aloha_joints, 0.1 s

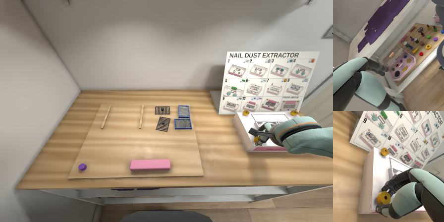R joints 49 97 -53 141 74 -94 132, 406 -351 881, -1 1 -100, 82 -57 -1, 23, tips 12 21 105, 20 57 106, 5 56 106. L joints -37 25 -17 82 40 9 -22, 70 331 469, 0 0 -100, -100 0 0, 81, tips 13 10 103, 18 -89 104, 3 -89 105. Torso joints 194. Base. Head 0 38. Camera 174 -1 1311, 66 0 -75, 0 -100 0
[-0.645, 0.436, -0.299, 1.424, 0.692, 0.159, -0.391, 1.00, 0.013, 0.010, 0.103, 0.018, -0.089, 0.104, 0.003, -0.089, 0.105, 0.856, 1.700, -0.918, 2.455, 1.294, -1.636, 2.304, 0.28, 0.012, 0.021, 0.105, 0.020, 0.057, 0.106, 0.005, 0.056, 0.106, 0.194, 0.000, 0.000, 0.000, 0.000, 0.662]

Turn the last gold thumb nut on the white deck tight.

[-0.645, 0.436, -0.299, 1.424, 0.692, 0.157, -0.391, 1.00, 0.013, 0.010, 0.103, 0.018, -0.089, 0.104, 0.003, -0.089, 0.105, 0.744, 1.876, -0.896, 2.433, 1.070, -1.047, 1.725, 0.44, 0.012, 0.014, 0.105, 0.020, 0.062, 0.106, 0.005, 0.063, 0.106, 0.194, 0.000, 0.000, 0.000, 0.000, 0.662]
